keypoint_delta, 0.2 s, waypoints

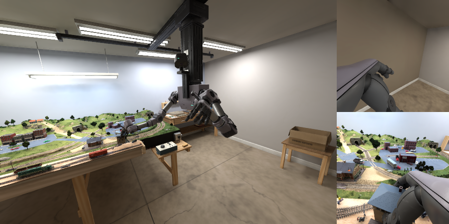R -533 455 1119, -49 87 -11, -22 1 98, 43, tips 15 18 124, 23 75 125, 5 75 125, -13 75 122, -33 71 109. L 94 138 514, -70 65 -30, -12 30 95, 96, tips 15 12 123, 26 -105 124, 5 -106 125, -16 -106 122, -40 -102 103. Base. Camera 566, -1 19 98, 100 6 0

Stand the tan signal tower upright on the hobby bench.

R524434544505501502500500469t500512498i499493499m500496499r500498500l500499500 L500501500 B500500500
